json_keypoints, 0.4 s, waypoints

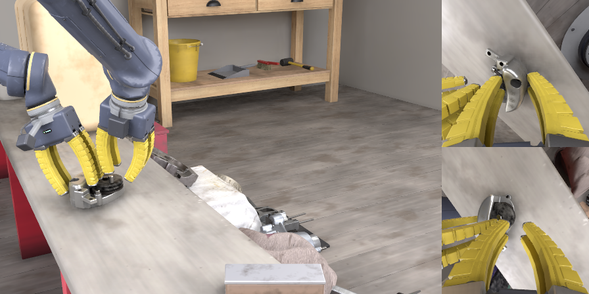R 507 -129 65, -17 29 -94, 93 -28 -26, 24. L 420 -115 33, 34 -3 -94, -92 19 -34, 46. Camera 661 -1144 441, 4 95 -31, 100 -4 -2
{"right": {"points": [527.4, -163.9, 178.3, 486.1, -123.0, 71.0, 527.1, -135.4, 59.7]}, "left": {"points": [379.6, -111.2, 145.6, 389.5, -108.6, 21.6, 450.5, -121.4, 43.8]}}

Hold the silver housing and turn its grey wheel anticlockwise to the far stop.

{"right": {"points": [523.0, -162.2, 172.7, 482.4, -121.5, 65.3, 522.4, -133.5, 54.2]}, "left": {"points": [379.8, -111.3, 146.0, 399.5, -110.9, 25.5, 440.8, -119.6, 40.6]}}
